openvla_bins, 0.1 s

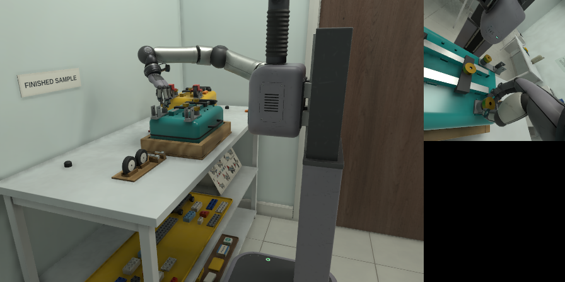R -180 -139 1167, 1 95 31, 56 25 -79, 17, tips 12 23 104, 20 53 105, 5 53 104, -8 36 47. Base. Camera 1153, -1 -95 -31

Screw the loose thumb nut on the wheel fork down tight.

128 128 128 129 163 140 5 128 131 126 128 126 127 128 126 127 128 128 128 128 128 128
